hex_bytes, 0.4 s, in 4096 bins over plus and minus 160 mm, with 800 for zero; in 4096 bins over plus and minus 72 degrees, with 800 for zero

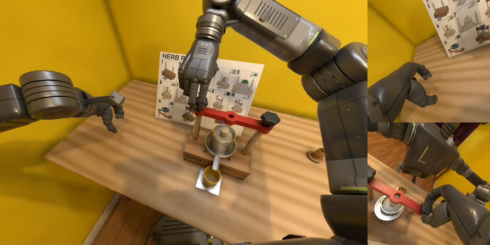R 47 227 274, 0 100 0, -39 0 -92, 33, tips 15 22 125, 24 70 125, 7 70 125, -10 40 66, -22 39 59. L -233 344 296, 0 100 0, 8 0 -100, 52, tips 15 -13 125, 24 -80 126, 7 -80 125, -10 -40 66, -22 -40 60. Base. Head -5 45. Camera 487, 0 76 65, 100 -1 0

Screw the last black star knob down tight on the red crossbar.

80D7F280580980AC97D7F81F94E7A57F67617D97F47977D48008017E480B8007D88047FE800800800800767800800800800800800800800800800800800800800800800800800800800
